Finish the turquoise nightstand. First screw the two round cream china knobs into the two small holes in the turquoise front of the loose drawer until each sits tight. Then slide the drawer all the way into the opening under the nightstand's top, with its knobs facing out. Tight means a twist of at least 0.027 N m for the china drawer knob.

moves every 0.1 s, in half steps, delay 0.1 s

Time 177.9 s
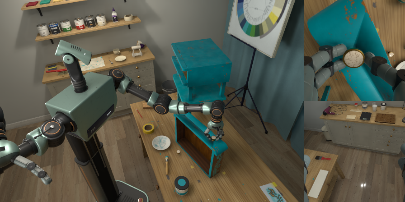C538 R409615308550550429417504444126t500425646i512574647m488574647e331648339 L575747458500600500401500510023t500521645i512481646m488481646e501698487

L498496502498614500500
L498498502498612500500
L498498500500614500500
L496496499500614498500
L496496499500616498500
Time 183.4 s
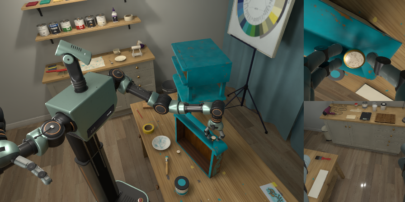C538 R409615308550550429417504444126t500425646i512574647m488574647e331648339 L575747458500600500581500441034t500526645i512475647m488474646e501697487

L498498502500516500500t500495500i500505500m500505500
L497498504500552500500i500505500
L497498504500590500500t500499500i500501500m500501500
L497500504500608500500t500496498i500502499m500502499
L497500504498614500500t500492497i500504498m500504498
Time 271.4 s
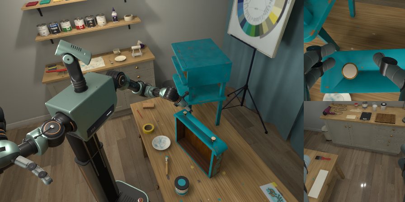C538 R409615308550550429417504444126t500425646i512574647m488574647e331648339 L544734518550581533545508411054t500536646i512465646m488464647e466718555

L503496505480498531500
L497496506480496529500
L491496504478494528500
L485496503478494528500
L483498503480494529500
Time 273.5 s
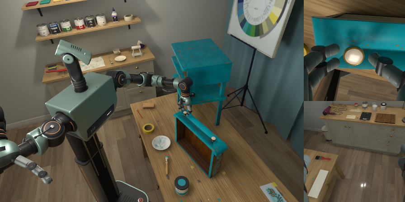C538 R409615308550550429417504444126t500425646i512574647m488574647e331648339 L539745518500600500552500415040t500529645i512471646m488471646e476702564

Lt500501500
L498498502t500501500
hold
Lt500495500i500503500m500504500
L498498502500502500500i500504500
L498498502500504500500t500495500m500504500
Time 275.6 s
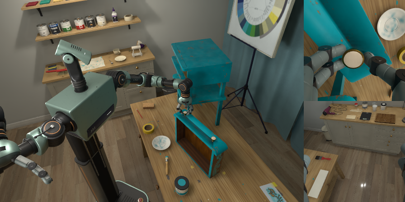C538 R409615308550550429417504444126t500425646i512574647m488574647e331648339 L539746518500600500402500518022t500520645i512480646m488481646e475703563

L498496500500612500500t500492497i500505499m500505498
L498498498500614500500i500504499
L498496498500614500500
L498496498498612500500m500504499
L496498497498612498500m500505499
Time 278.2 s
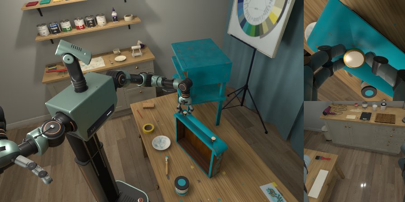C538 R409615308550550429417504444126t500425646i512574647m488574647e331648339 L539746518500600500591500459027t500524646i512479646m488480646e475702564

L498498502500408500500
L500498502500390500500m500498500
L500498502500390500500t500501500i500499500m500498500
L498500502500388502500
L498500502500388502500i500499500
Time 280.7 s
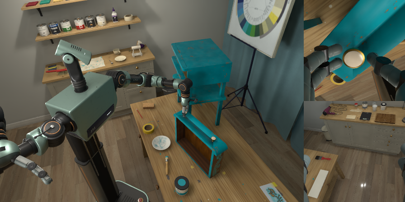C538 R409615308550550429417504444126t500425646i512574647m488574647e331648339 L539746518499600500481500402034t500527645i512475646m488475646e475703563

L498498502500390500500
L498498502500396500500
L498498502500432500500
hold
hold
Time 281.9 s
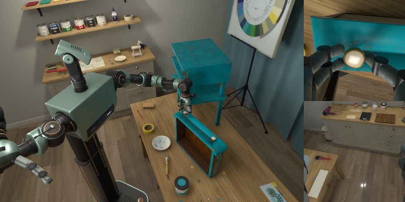C538 R409615308550550429417504444126t500425646i512574647m488574647e331648339 L539746518500600500550500414027t500523646i512478646m488479646e475702564

L498498502500610500500t500493498i500503499m500504499
L498500502500614500500t500490496i500506498m500507498
L498500502498614498500
L498498502498616498500t500490497i500507499m500507498
L500496502500614500500
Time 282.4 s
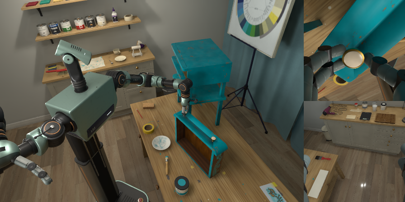C538 R409615308550550429417504444126t500425646i512574647m488574647e331648339 L539746518500600500455500410023t500520644i512480646m488481646e475703563

L500498502500614500500
L500498502498614500500i500506498
L498498502498614500500
L498498500500612500500
L498498500500612498500
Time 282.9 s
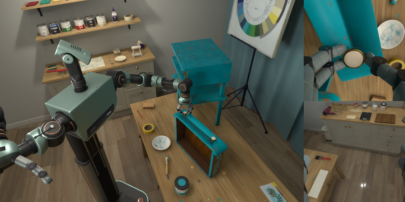C538 R409615308550550429417504444126t500425646i512574647m488574647e331648339 L539746518499600500400499492022t500521645i512481646m488481646e475702564

L498498500498616498500
L498498500498616500500
L498498500500614500500
L498498498500612500500
L496496497500614500500
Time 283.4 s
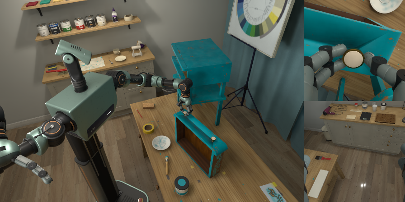C538 R409615308550550429417504444126t500425646i512574647m488574647e331648339 L539746519500600500442500582022t500521645i512481646m488481646e475703563

L496496497498614500500
L496498499498614498500
L496498499498612498500
L496498499500614500500
L496498499500612500500
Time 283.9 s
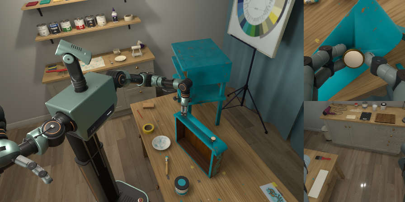C538 R409615308550550429417504444126t500425646i512574647m488574647e331648339 L539746518500600499540501592022t500521645i512481646m488482646e475702564

L498498500500616500500
L498498502500614500500
L496498501498614500500
L496498501498612498500
L496496501500614498500
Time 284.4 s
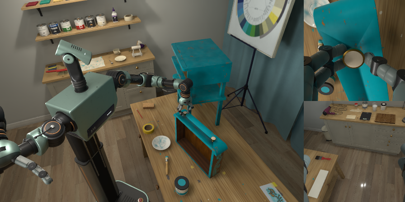C538 R409615308550550429417504444126t500425646i512574647m488574647e331648339 L539746518499600499599501512022t500521645i512481646m488482646e475703563

L496496501500606500500
L496498501500566500500
L496498501500526500500
hold
hold
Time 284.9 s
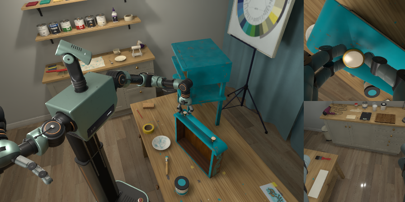C538 R409615308550550429417504444126t500425646i512574647m488574647e331648339 L539746518499600500588500453022t500521645i512481646m488482646e475703563

L495496503500496500500t500492498i500504499m500504499
L495496503500492500500t500497500i500501500m500501500
L497498504500486500500t500501500i500499500m500499500
L498498502500476500500t500502500i500498500m500498500
L496498501500442500500t500503499i500496500m500496500
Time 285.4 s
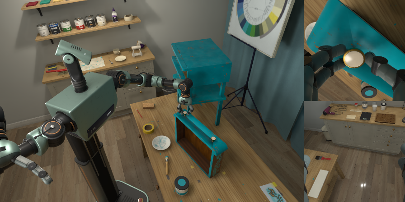C538 R409615308550550429417504444126t500425646i512574647m488574647e331648339 L539746518499600500591500459025t500523646i512480646m488481646e475702564

L498498502500408500500
L498498502500390500500
L500498502500388500500t500501500
L498498502502388500500
L498498502500388500500m500499500
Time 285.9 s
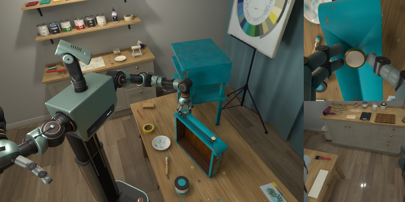C538 R409615308550550429417504444126t500425646i512574647m488574647e331648339 L539746518500600500591500542031t500526645i512477646m488477646e475702564

L498498502500388500500i500499500m500498500
L498498502500386502500m500498500
L498500502500388502500i500498500m500498500
L498500502500388500500
L498498502500386500500
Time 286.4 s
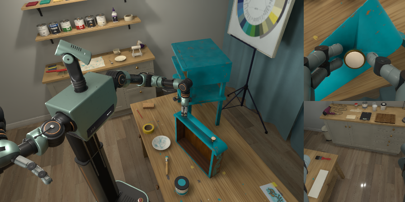C538 R409615308550550429417504444126t500425646i512574647m488574647e331648339 L539746518499600500512501599033t500526645i512475646m488475646e475702563

L498498502500388500500
L498498502500390500500
L498498500500388500500
L498498500500386502500
L498498502500388502500
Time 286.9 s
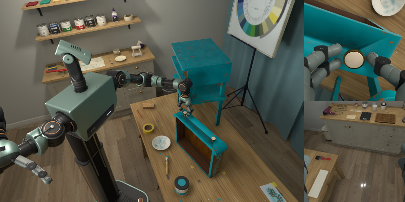C538 R409615308550550429417504444126t500425646i512574647m488574647e331648339 L539746518500600500421500562034t500526645i512475646m488475646e475702564

L500498502500388500500
L500498502502388500500
L498498502500388500500
L498498502500388500500
L498498502500388500500
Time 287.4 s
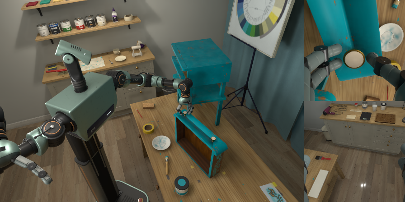C538 R409615308550550429417504444126t500425646i512574647m488574647e331648339 L539746518500600500406500465034t500526645i512474646m488475646e475703563

L498500502500388500500
L498498502500388500500
L498498502500388500500
L498498500500388500500
L498498502500390502500
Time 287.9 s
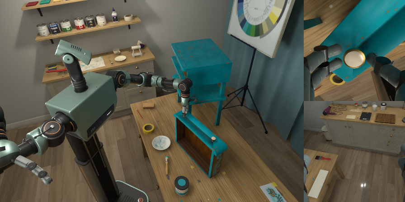C538 R409615308550550429417504444126t500425646i512574647m488574647e331648339 L539746518500600500481500402034t500526645i512474646m488475646e475702564

L498498502500390502500
L498498502502394500500
L498500500500432500500
L498498500500476500500
L498498502
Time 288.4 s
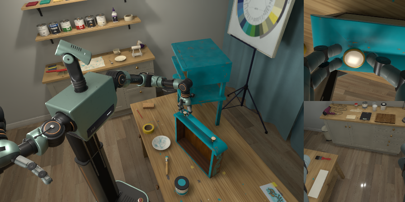C538 R409615308550550429417504444126t500425646i512574647m488574647e331648339 L539746518500600499557500418034t500526645i512474646m488475646e475703563

hold
Lt500497500i500503500m500504500
L498498502500504500500t500496500i500504500
L498498502500516500500m500504500
L498498502498552500500t500496500i500504500m500504500
L498500502498590500500t500499500i500501500m500501500
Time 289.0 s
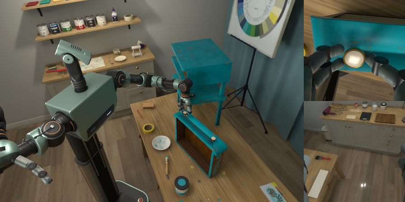C538 R409615308550550429417504444126t500425646i512574647m488574647e331648339 L539746518499600500550500413027t500523645i512478646m488479646e475703563

L498500502500608498500t500496498i500502499m500502499
L498498502500612498500t500492497i500505498m500505498
L498498502500614500500t500491497i500506498m500506498
L497498504500614500500t500491497i500506498m500507498
L498496502498614500500i500506499
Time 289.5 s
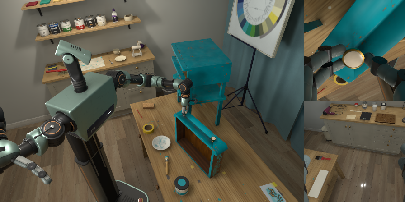C538 R409615308550550429417504444126t500425646i512574647m488574647e331648339 L539746518499600500456500410023t500521644i512480645m488481646e475703563

L500496502498614500500
L500498502498612498500
L498498502500614498500t500491497i500506498
L498496500500614498500
L500496500500614500500
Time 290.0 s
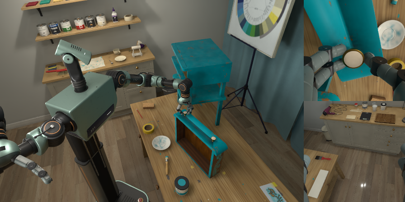C538 R409615308550550429417504444126t500425646i512574647m488574647e331648339 L539746518500600500400500492022t500520644i512481646m488481646e475702564

L500498500498614500500
L498498500498616500500
L498496500500612498500
L498496500500614498500
L498496498500616500500
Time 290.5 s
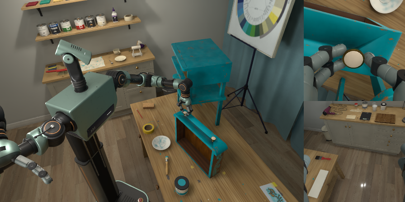C538 R409615308550550429417504444126t500425646i512574647m488574647e331648339 L539747518500600500442500581022t500521645i512481646m488481646e475703564

L496496497500614500500
L496496497498614500500
L496496499498614500500
L496498499500614500500
L496496499500614498500
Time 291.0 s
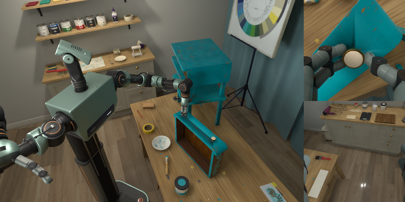C538 R409615308550550429417504444126t500425646i512574647m488574647e331648339 L539747518499600500541501591022t500521644i512481646m488481646e475703563

L496496499498612500500
L496496501498614500500
L498496502500612500500
L498498502500614498500
L496496501500612498500
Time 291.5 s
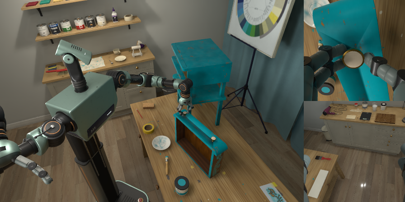C538 R409615308550550429417504444126t500425646i512574647m488574647e331648339 L539747518499600500599501513022t500521644i512481646m488481646e475703563

L496496501500606498500
L497498504500570500500
hold
L497496504
hold
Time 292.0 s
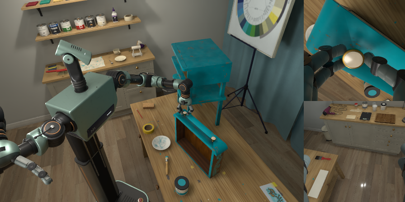C538 R409615308550550429417504444126t500425646i512574647m488574647e331648339 L539747518500600500588500453022t500521645i512481646m488481646e475703563

Lt500493498i500504499m500505499
L497496504500496500500t500498500i500502500m500502500
L497496504500492500500t500501500i500499500m500499500
L497498504500486500500t500502500i500498500m500498500
L498498502500476500500t500503500i500497500m500497500
L498498502500444500500i500497500
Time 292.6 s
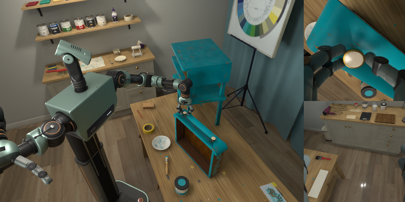C538 R409615308550550429417504444126t500425646i512574647m488574647e331648339 L539746518500600500591500459027t500523645i512479646m488480646e475703563

L498498502500410500500
L498498502500392500500m500498500
L498498502500386500500t500501500i500498500m500497500
L498500502500386500500
L498500502500388502500t500501500
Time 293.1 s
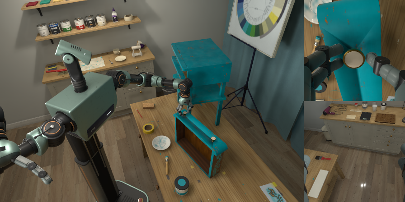C538 R409615308550550429417504444126t500425646i512574647m488574647e331648339 L539746518500600500590500543032t500525645i512476646m488476646e475702564

L498498500500390502500t500501500
L498498500500388500500
L498498502500388500500
L498498502500386500500
L498498502500388500500
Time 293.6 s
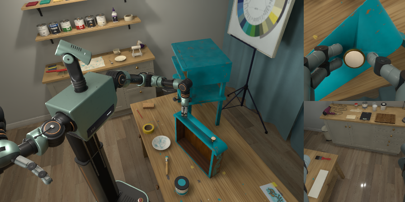C538 R409615308550550429417504444126t500425646i512574647m488574647e331648339 L539746518500600499511501599034t500526645i512475646m488475646e475702564

L498498502500390500500
L498498502500388502500
L500498502500388502500
L500498502500386500500
L498498502502390500500
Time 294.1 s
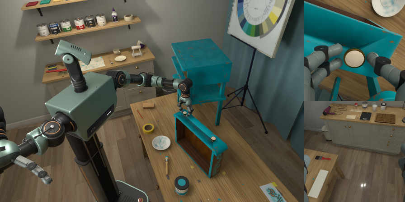C538 R409615308550550429417504444126t500425646i512574647m488574647e331648339 L539746518499600499421500562034t500526645i512475646m488475646e475702564

L498498502500388500500
L498498500500386500500
L498498502500388500500
L498500502500386500500
L498500502500388500500
